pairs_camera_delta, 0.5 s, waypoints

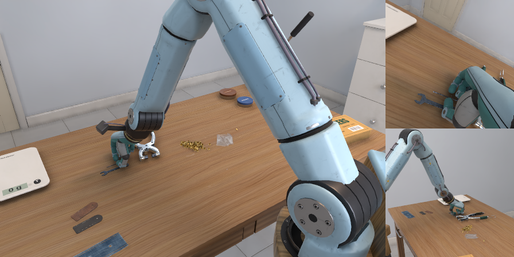R -228 107 980, -18 90 40, -50 -43 75, 4, tips 17 33 106, 18 61 108, 7 44 74, -10 40 66, -21 39 59. Camera 581, 0 -87 -50

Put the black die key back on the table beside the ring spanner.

position x=+8 y=-47 z=-43 grip=+7 thumb thumb_x=+0 thumb_y=-4 thumb_z=+0 index index_x=+0 index_y=+4 index_z=+0 middle middle_x=+0 middle_y=+0 middle_z=+0 ring ring_x=+0 ring_y=+0 ring_z=+0 little little_x=+0 little_y=-1 little_z=+1
